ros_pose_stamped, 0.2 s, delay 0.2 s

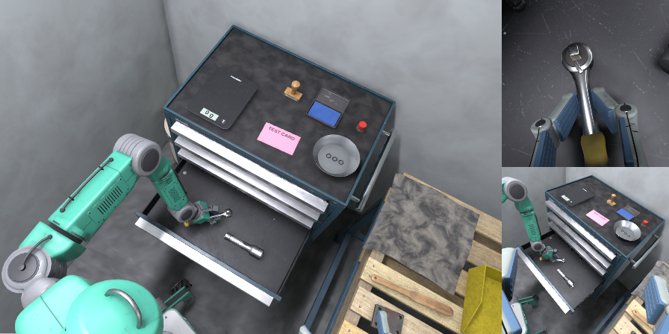R 392 -235 776, 48 73 -50, 82 -57 -5, 116. L 513 229 17, 50 -28 -82, -49 -87 -1, 16. Base. Camera 243 -112 1402, 34 26 -90, 71 -70 7
right_pose: {position: {x: 0.3917, y: -0.2353, z: 0.7759}, orientation: {x: -0.773, y: -0.387, z: -0.435, w: 0.252}}
right_gripper: {position: 0.1160}
left_pose: {position: {x: 0.5129, y: 0.2285, z: 0.0169}, orientation: {x: 0.923, y: -0.242, z: 0.291, w: 0.073}}
left_gripper: {position: 0.0156}
base: {forward: 0.0000, left: 0.0000, turn_left: 0.000}

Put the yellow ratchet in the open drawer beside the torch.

right_pose: {position: {x: 0.3918, y: -0.2354, z: 0.7758}, orientation: {x: -0.773, y: -0.387, z: -0.434, w: 0.252}}
left_pose: {position: {x: 0.5128, y: 0.2286, z: 0.0153}, orientation: {x: 0.923, y: -0.242, z: 0.291, w: 0.073}}
left_gripper: {position: 0.0419}
base: {forward: -0.0001, left: -0.0001, turn_left: 0.000}
